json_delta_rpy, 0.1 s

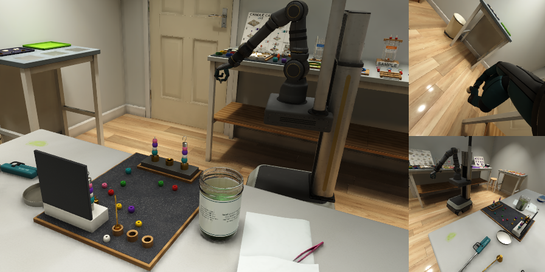R 447 -82 750, 8 -1 -100, 99 -14 8, 0, tips 15 32 90, 16 44 92, 6 37 57. Base. Camera 86 1682 1201, 22 -89 -40, -97 -26 4

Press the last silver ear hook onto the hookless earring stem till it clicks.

{"arm": {"position": {"x": -0.2, "y": -0.1, "z": 8.5}, "grip": 0.01}}
